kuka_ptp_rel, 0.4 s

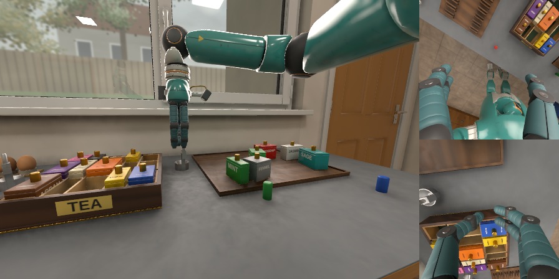R joints 89 78 -54 102 -82 96 78, 493 -292 139, -4 4 -100, -85 53 6, 18, tips 0 -18 145, 12 17 147, -12 17 146. L joints 141 58 -76 75 -61 115 -34, 486 145 416, 0 0 -100, 0 -100 0, 126, tips 0 75 145, 12 -74 147, -12 -74 147. Torso joints 417. Base. Head -46 9. Camera 165 -67 206, 69 -71 -16, -72 -70 0

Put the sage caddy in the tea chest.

R: PTP_REL {A1 -8.46, A2 15.15, A3 2.58, A4 3.67, A5 4.45, A6 -5.10, A7 -8.98}
R: GRIP(18.1)
